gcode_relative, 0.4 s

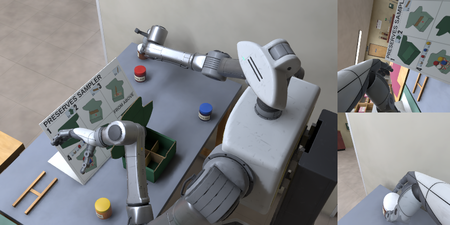R 819 -559 67, 45 12 -88, 26 -97 0, 32, tips 13 16 134, 17 81 135, 7 47 75, -11 43 67. L 603 199 232, 30 58 -76, -95 24 -19, 104, tips 8 16 130, 25 -119 131, 6 -119 132, -11 -120 128. Base. Camera -71 706 1354, 33 -56 -76, -86 -51 0

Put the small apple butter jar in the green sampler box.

T1 G91 G1 X-24.8 Y18.8 Z68.7 A0.0 B0.1 C5.5 S17.2
T1 M100 (index) -0.7 -0.6 0.9
T1 M100 (middle) 0.0 0.1 -3.9
T1 M100 (ring) 0.0 1.0 -3.9
